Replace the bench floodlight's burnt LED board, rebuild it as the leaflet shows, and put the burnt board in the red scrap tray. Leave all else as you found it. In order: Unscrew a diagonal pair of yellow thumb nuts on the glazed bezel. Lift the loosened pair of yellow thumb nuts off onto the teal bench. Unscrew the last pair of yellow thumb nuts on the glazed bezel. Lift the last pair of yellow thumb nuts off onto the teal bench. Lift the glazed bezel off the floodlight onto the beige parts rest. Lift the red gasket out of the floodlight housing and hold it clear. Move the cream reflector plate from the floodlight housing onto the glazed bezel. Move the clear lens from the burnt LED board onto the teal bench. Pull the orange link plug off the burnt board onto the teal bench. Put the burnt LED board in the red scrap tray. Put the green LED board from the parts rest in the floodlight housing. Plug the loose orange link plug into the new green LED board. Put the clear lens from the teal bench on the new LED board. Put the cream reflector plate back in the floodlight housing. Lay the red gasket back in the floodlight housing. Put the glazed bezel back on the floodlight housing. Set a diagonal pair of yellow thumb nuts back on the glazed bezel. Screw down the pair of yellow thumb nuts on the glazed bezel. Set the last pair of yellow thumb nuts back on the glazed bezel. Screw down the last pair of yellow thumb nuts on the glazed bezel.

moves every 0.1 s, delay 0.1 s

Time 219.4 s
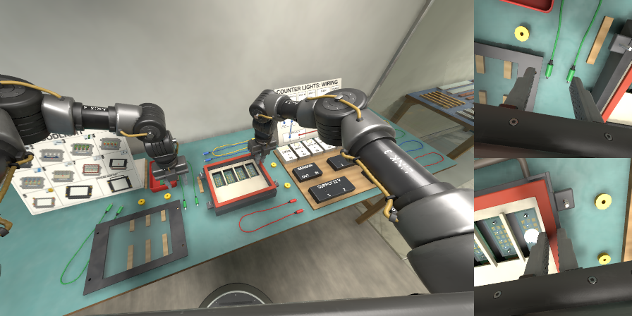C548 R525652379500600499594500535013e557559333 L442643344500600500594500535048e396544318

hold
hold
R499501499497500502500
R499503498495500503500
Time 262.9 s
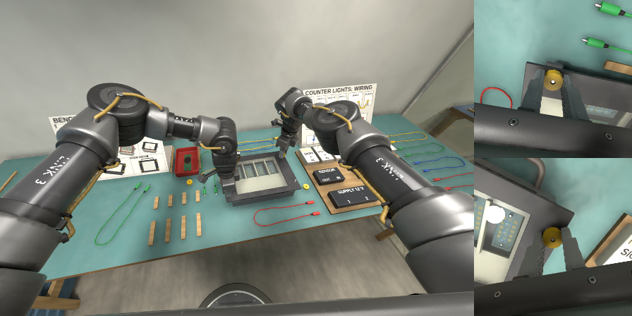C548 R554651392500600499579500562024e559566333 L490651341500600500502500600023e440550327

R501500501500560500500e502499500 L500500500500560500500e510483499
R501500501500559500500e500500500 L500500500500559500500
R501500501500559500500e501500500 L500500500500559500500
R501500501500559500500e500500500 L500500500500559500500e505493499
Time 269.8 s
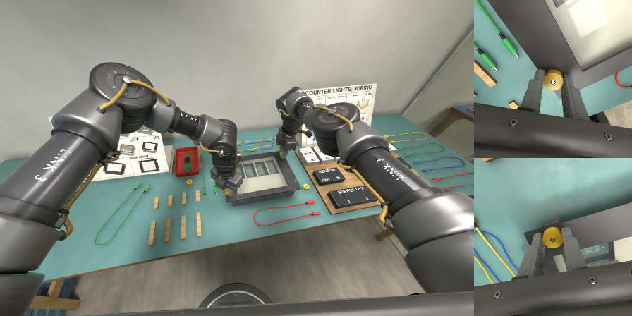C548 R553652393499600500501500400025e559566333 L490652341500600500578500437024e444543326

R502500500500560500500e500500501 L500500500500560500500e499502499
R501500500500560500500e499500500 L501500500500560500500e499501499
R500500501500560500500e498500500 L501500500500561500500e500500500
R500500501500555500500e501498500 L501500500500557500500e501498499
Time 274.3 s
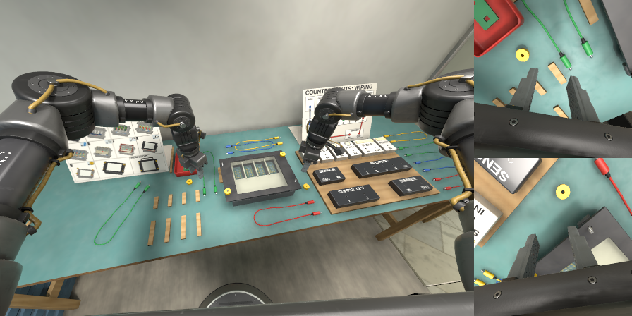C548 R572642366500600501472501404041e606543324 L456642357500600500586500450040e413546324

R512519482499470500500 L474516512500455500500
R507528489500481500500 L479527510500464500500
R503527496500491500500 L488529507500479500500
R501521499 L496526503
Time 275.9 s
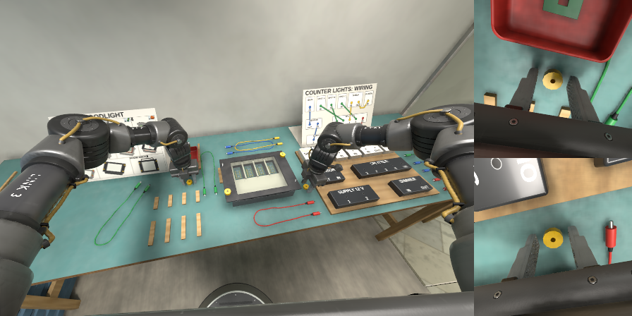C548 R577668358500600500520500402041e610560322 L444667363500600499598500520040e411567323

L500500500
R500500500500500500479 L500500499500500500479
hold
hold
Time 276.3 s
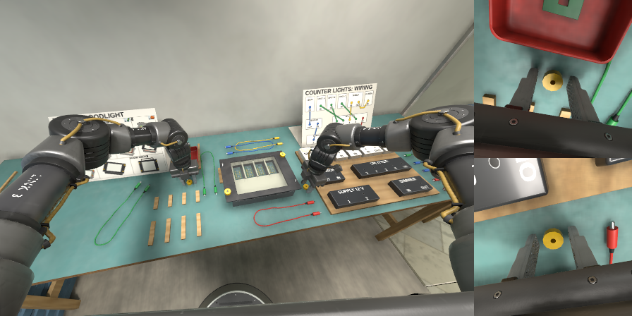C548 R577668358500600500520500402028e610560322 L445668363500600499598500520038e411567323

hold
hold
R500500500500500500495
L499500500500500500495
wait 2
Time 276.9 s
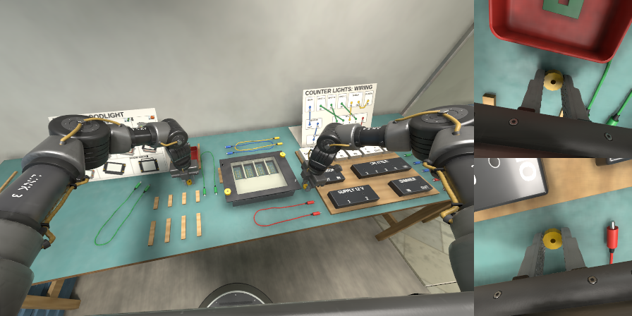C548 R577668358500600500520500402023e610560322 L444668363500600499598500520023e411567323

hold
R500485500 L500487500
R500469500500499500500 L500472500
R500456499500497500500 L501460500
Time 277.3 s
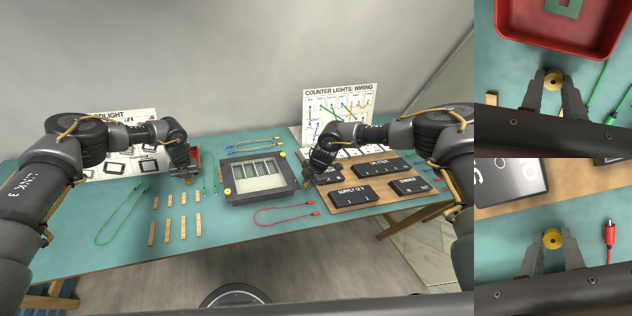C548 R577661358500600500520500402023e611556321 L444662363500600500598500520023e409563322

R499452498500492500500 L502455499500497500500
R496459499500476500500e501468498 L506456502500484500500e499470501
R494470499499459500500e494470501 L512462504500470500500e508472502
R493481500499451500500 L517475506499460501500e516480505
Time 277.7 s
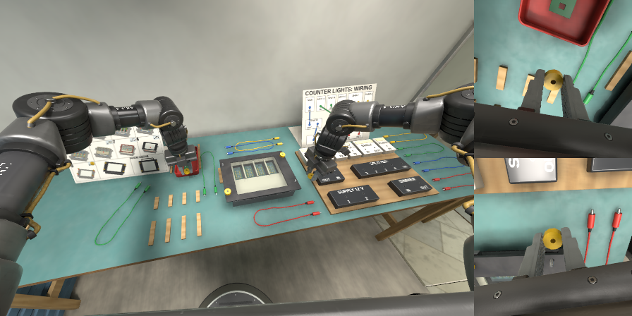C548 R576646358500600501544501410023e614546320 L446646364501600500593499536023e407554323

R492489500500449500500e496492501 L519486507499455500500e520490505
R493493500500449500500e497497501 L520493508500454500500e521494505
R493495499500450500500 L519496508500454500500e520500504
R492496499500449500500e494496503 L519498507500453500500e522500503
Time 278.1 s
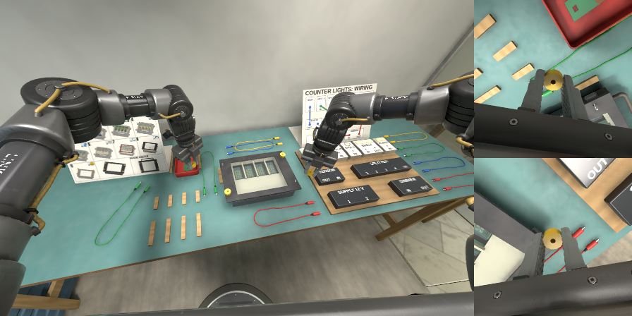C548 R572640357500600500597500476023e610539321 L455640367500600500543500590023e417548325

R492498498500449500500e496500502 L518499507500453500500e522502504
R492499499500449500500 L519500507500453500500e521504503
R492500499500450500500e495499503 L519501507500454500500e521505502
R493499499500450500500e496501502 L519500507500454500500e523502503
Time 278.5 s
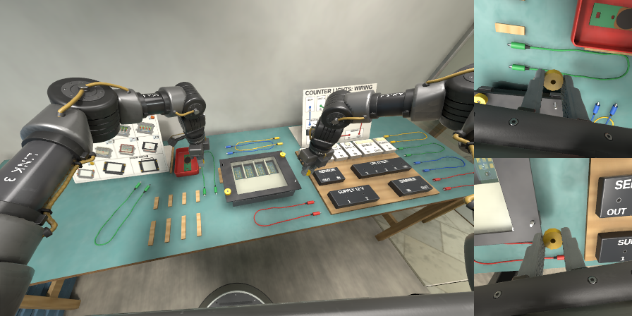C548 R569640357500600500587500549023e608538322 L463640371500600500475500597023e427550326

R492499499500448500500 L520499507500453500500e524502502
R492500499500448500500e495500503 L520500507501453500500e523503499
R492500499500449500500e497502502 L519500507501453500500e524504499
R493500499500449500500 L519500508500452500500e528505500
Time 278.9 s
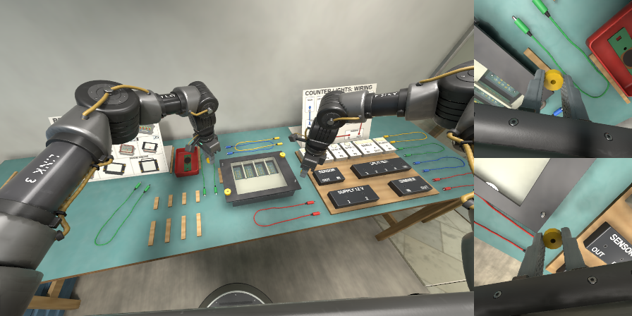C548 R566640356501600500528500596023e606539323 L472640374500600500418500558023e437551327

R492500499500449500500 L519500507500453500500e528506498
R492500499500450500500e496500502 L518500507500455500500e529506497
R493499499500453500500e497502502 L517499506500458500500e531508496
R495500499500462500500e496498501 L514500505501466500500e525509496
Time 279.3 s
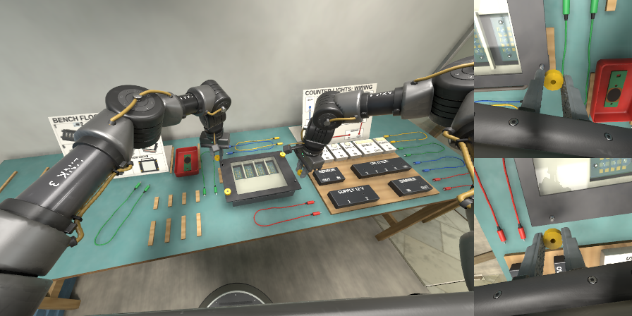C548 R562640356500600500456500590023e604538324 L480639377500600500400500493023e451554325

R496500499500472500500 L510500503501475500500e519508496
R497499499500485500500 L505500502500487500500e513503497
R498499500500495500500 Le507501499
L499500500500500500500
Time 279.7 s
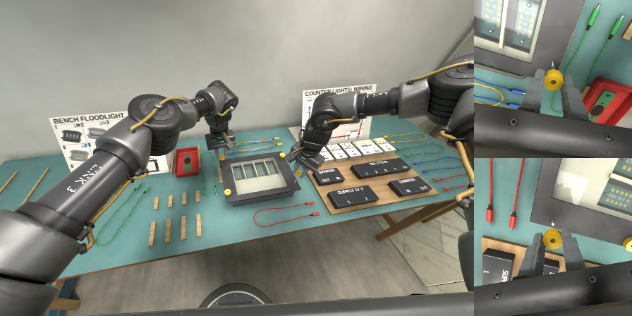C548 R561640356500600500434500575023e602537325 L483640378500600500404500470023e457556324

hold
hold
R500509500 L500508500
R500517500 L500516500
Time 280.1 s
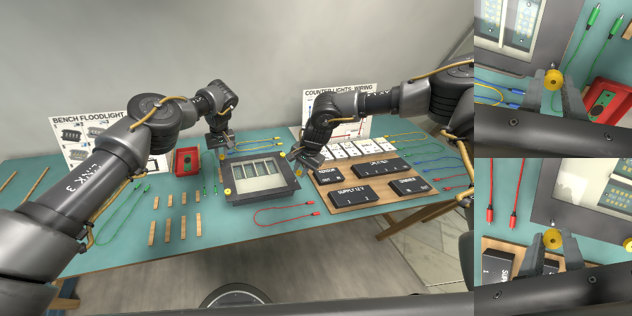C548 R561640356500600500434500575023e602536325 L482640378500600500404500470023e456556324

R499519500 L500519501
R499516499 L500516501
R500512500 L500512501
R500509499 L500509500
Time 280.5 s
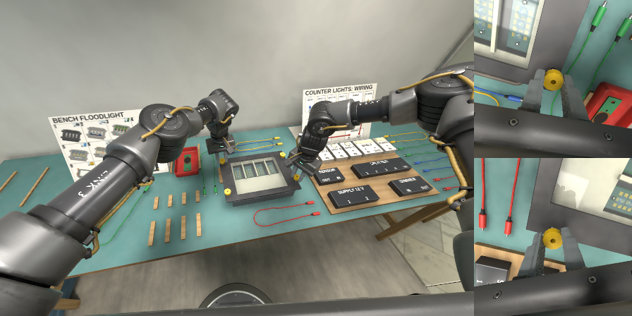C548 R561648356500600500434500575023e601542326 L482647378500600500404500470023e459561323

R500508499 L500508499
R500509500 L500508500
R500505500 L500506500
hold
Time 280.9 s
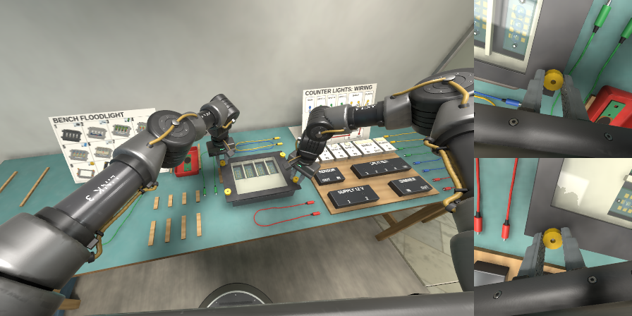C548 R561651356500600500434500575023e601545326 L482651378500600500404500470023e462565322

hold
R500501500500523500500 L500501500500523500500
R500501500500546500500 L500501500500546500500
R500501500500556500500 L500501500500555500500
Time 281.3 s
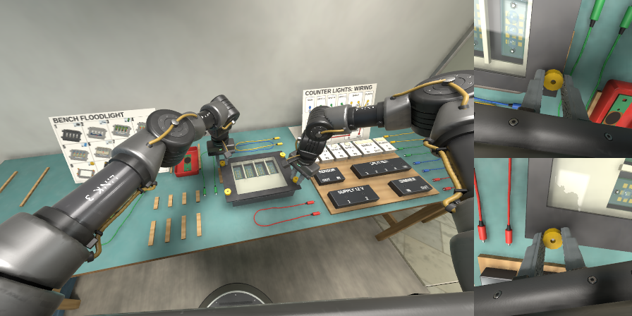C548 R561651356500600500462500593023e602547326 L482651378500600501400500504023e460563323

R500501500500556500500 L500501500500555500500
R500501500500557500500 L499501499500555500500
R500501500500557500500e504509498 L499501500500556500500e496493501
R500501500500557500500 L499501500500556500500e499499500
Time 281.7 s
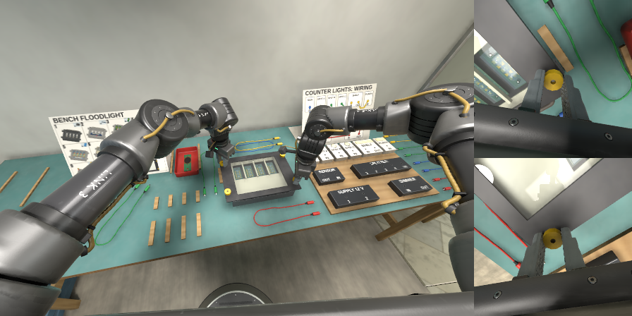C548 R561651356500600500534500594023e603550326 L483651378500600500427500569023e457559324

R500501500500557500500 L499501500500555500500e501501500
R500501500500557500500 L499501500500555501500e502500499
R500501500500557500500 L499501500500555501500e502500499
R500501500500557500500 L498501500500556500500e499501500
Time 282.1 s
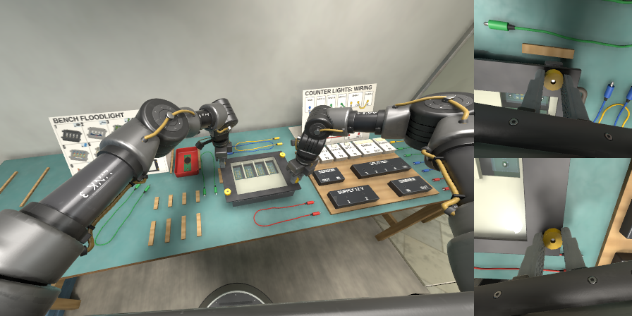C548 R561651356500600500593500537023e605554325 L483651378500600500502500600023e457559324

R500501500500556500500 L498501501500555500500e500500500
R500501500500557500500 L498501501500555500500e501501500
R500501500500557500500e503502500 L499501501501555500500e500501501
R500501500500556500500 L499501501501555500500e500501501
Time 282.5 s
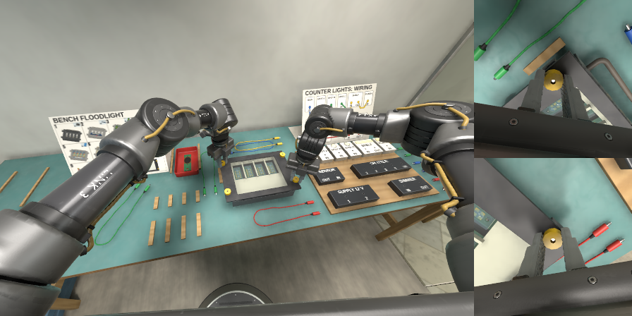C548 R561651356500600500590500455023e606558324 L483651378500600499576500565023e457558324

R500501500500556500500e502503499 L499501502501555500500e500502500
R500501500500556500500e500498500 L499501502501555500500
R500501500500556500500 L499501502501555500500e499499501
R500501500500556500500e502501500 L499501502501555500500e500503501
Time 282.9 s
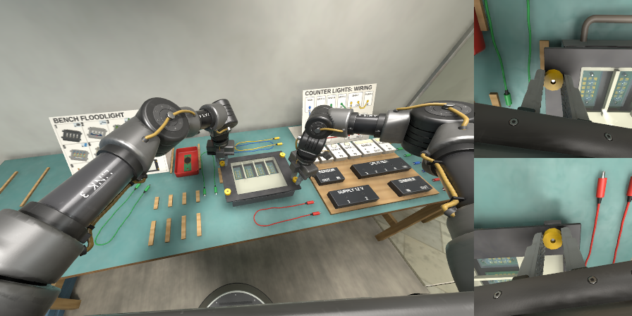C548 R561651356500600500517500401023e606559324 L482651378500600500598500478023e458558324

R500501500500557500500e500499499 L500501502500555500500e501501499
R500501500500556500500 L500501502500555500500e501501499
R500501500500556500500e500500500 L500501502501556500500e498501500
R500501500500556500500e500499500 L500501501500555500500e500500500
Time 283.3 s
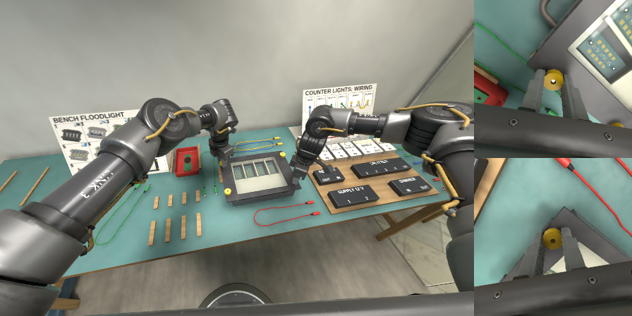C548 R561651356500600500446500416023e607558324 L482651378499600500559500419023e458558324

R500501500500557500500e500500500 L500501501500556500500e500500500
R500501500500557500500e499499500 L501501501500556500500e500500499
R500501500500552500500 L501500501500551500500
R500500500500532500500 L501499501500532499500
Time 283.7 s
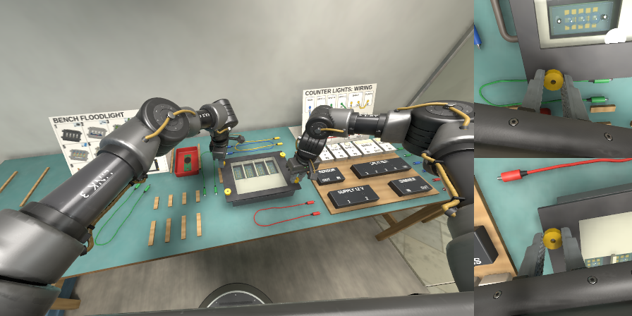C548 R561651356500600500401500485023e607558324 L482651378499600500480500402023e458558324

R500498500 L501498500
L501497500500502500500
R500498500500500500500
hold
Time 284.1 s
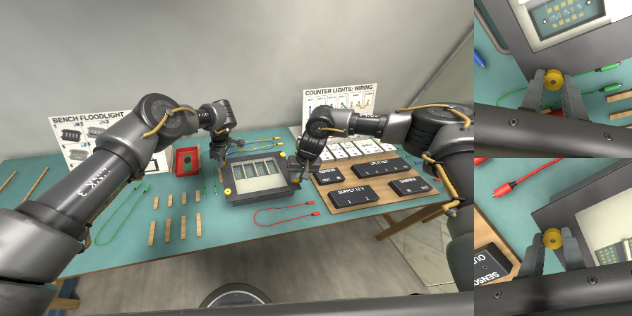C548 R561651355500600500400500503023e607559323 L482651378499600500461500408023e457556324

hold
R500498500500500500515 L501497500500500500514
R500498500500500500508 L501497500500500500508
hold
L500499500500499500500
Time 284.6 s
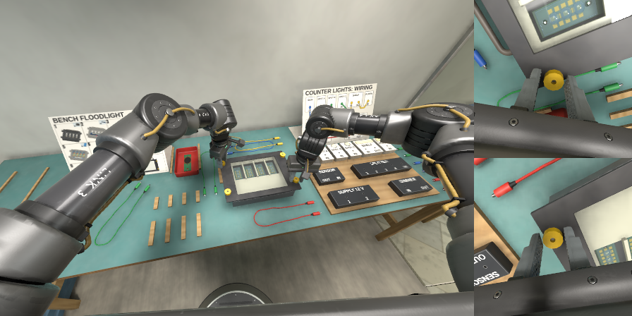C548 R561651356500600500400500504031e607559324 L482650378500600500461500408033e457556324

R500500499500487500500 L499501500500486500500
R500500500500464500500e498493502 L499501500500464500500
R500500500500449500500 L500500500500449500500e505516497
R500500500500444500500 L500500499500444500500
